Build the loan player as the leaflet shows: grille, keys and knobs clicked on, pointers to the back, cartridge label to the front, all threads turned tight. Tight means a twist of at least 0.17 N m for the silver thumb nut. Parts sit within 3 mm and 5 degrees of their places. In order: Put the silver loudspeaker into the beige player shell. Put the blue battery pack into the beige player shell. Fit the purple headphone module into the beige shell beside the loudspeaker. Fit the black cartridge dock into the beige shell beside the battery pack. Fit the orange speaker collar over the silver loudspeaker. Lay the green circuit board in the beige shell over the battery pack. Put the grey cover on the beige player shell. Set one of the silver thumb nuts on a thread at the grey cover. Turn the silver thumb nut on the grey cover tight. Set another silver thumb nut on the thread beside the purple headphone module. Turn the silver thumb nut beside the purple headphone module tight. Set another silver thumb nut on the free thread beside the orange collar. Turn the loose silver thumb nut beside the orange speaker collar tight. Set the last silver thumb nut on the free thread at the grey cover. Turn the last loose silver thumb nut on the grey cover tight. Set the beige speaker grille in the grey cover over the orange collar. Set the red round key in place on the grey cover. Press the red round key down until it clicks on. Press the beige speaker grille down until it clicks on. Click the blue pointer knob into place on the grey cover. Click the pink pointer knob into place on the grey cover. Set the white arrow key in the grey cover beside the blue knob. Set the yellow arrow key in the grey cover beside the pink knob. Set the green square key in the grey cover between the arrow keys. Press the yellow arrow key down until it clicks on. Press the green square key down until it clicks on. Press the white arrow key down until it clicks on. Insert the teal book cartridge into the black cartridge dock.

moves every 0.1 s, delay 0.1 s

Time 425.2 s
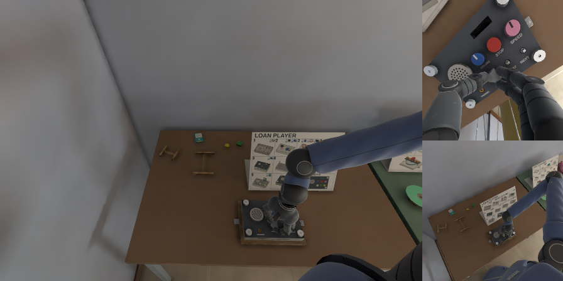C548 R562709327499600502571502430012t500481676i515516677m485517678e659572336

R499504499
R500503499
R500502499
hold
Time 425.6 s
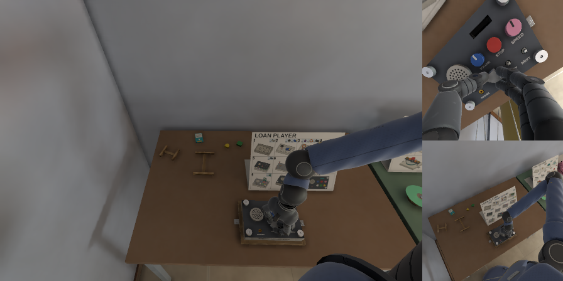C548 R562711327499600502571502430012t500481676i515515677m485517677e659573336

hold
R499501498
R499500498
hold
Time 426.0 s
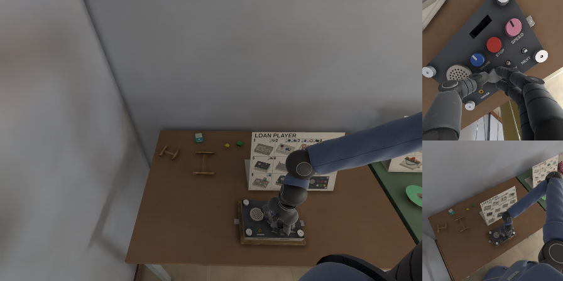C548 R562711327499600502571502430012t500481676i515515677m485517677e659573336

hold
R499498499
R499496499
R500497498
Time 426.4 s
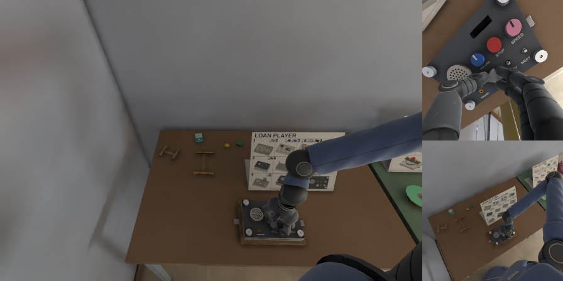C548 R562711327499600502571502430012t500481676i515515677m485517677e659573336

hold
R499500498
R499502499
R499503499
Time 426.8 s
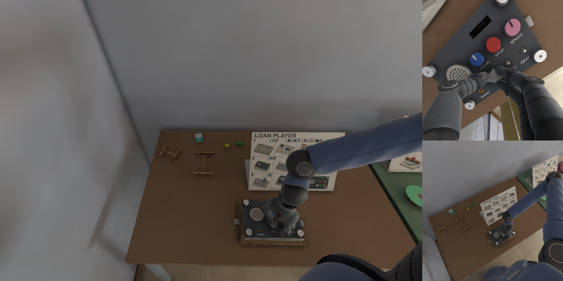C548 R562711327499600502571502430012t500481676i515515677m485517678e659573336

R499502499
hold
R499499499
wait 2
R499499499t500506498i500495499m500495498
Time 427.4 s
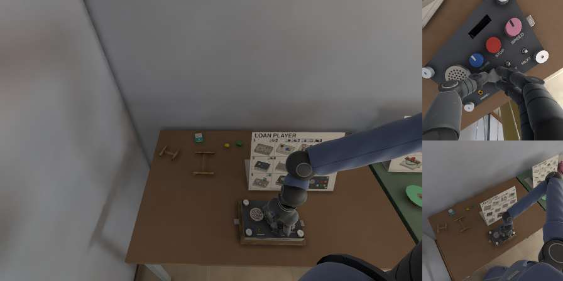C548 R562712327499600502571502430012t500481676i515515677m485517678e659573336

R499500499t500499500i500499500m500499500
R499499499t500499500i500501500m500502500e506504492
Rt500497500i500503500m500503500e507506490
R499497499500501500500t500497500i500504500m500504500
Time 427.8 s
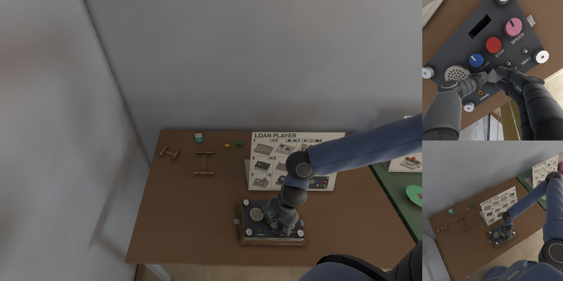C548 R562712327499600502571502430015t500479676i515517678m485518678e659574335

R499496499t500496500i500504500m500504500
R499494499t500498500i500504500m500504500
R499492499t500498500i500504500
R499490499
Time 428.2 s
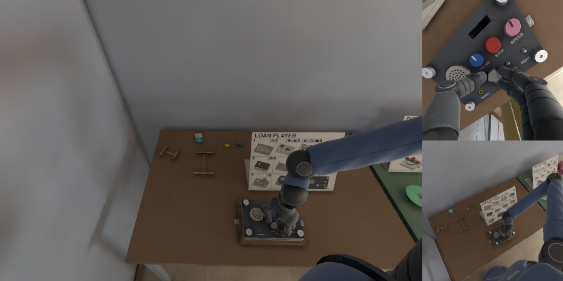C548 R562711327499600502571502429023t500476676i515521678m485522678e660575334

R499487498
R499482498i500501500m500501500
R499478499
R499484500t500499500
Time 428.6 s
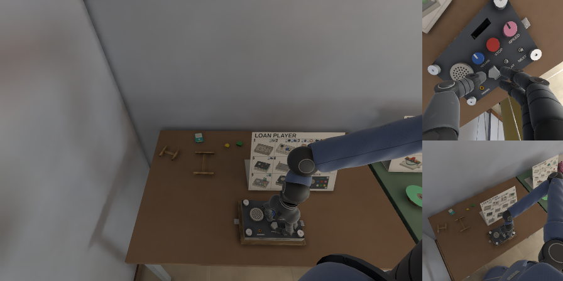C548 R562705327499600502571502429026t500475676i515524678m485524678e661572333

hold
hold
hold
hold
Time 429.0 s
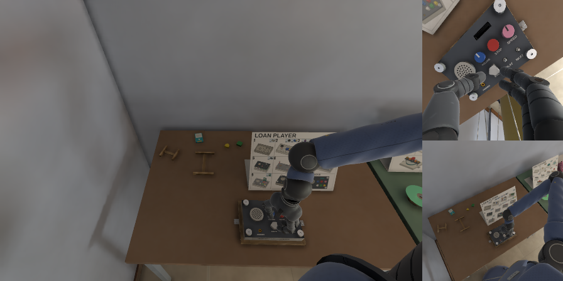C548 R562702327499600502571502429028t500474676i515524678m485525678e662571333

R495495500t500497500i500504500m500504500
R489491504500499499500
R478489513500498499500m500503500
R468490522500497500500
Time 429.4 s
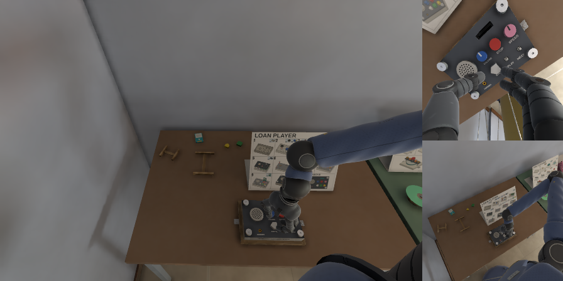C548 R560700328499600502571502430032t500472676i515527678m485527678e659570336

R460492531500497500500e463496536
R455493539500496500500e456495539
R454494544500496499500e458496537
R457495546500496500500e461495530
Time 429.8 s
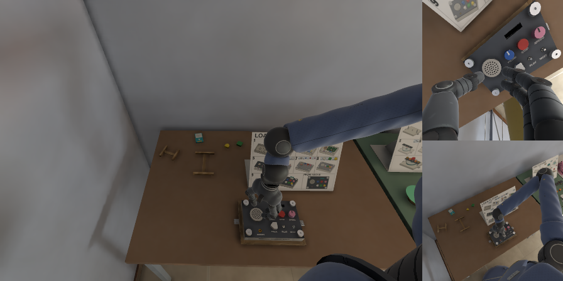C548 R545697341499600502574502433034t500471676i515528678m485528678e644569352

R460495550500496500500
R464497552501495500500
R468498554501496501500
R471499556501496501500e475496515
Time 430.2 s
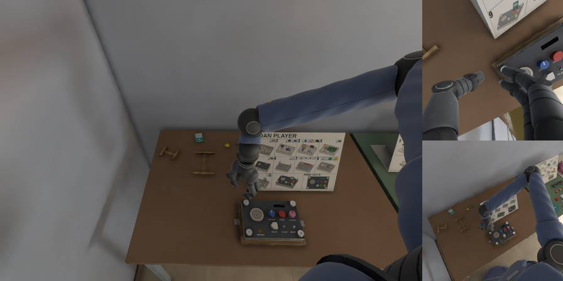C548 R528696361500600501578501438034t500471676i515528678m485528678e627567364

R475500559501496500500e475494515
R479501560501496500500e476497513
R485502561501496500500e477500511
R489503562501495500500e478500510
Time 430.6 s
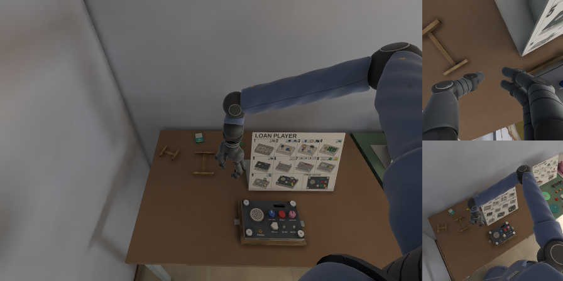C548 R518697386500600501582500443034t500471676i515528678m485528678e615566371

R493504562501495501500e479500509
R498505562501496501500
R502507562502496500500
R506510562502496500500
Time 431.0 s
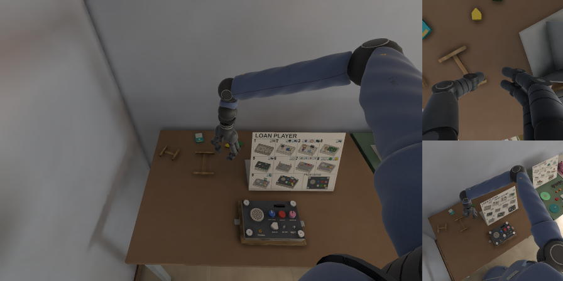C548 R515699413499600500586500448034t500471676i515528678m485528678e606565375

R510514559502496500500
R513518554501496500500
R513521541501497500500
R511521529502498500500
